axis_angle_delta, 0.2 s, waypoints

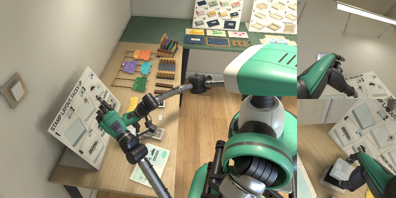R 592 99 45, 1 -1 -100, 88 48 1, 56, tips 14 12 124, 23 82 125, 6 83 125, -10 43 56, -22 42 51. L 637 179 284, 79 -56 -25, -38 -11 -92, 72, tips 15 12 123, 16 -106 123, 6 -43 74, -10 -40 66, -21 -39 60. Base. Camera 262 630 878, 28 -66 -70, -92 -39 0

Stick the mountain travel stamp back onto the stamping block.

right position: -0.9 -0.4 -0.2; rotation: -0.06 0.07 1.00 4.0; gripper: 4.1; thumb: 0.4 3.8 -1.0; index: -0.1 -1.9 -0.3; middle: -0.1 -1.9 -0.5; ring: 0.0 0.0 0.0; little: 0.0 0.0 0.0
left position: 0.0 0.0 0.0; gripper: 7.1; thumb: 0.0 0.0 -0.1; middle: 0.0 0.0 0.0; ring: 0.0 0.1 -0.1; little: 0.0 0.0 0.0
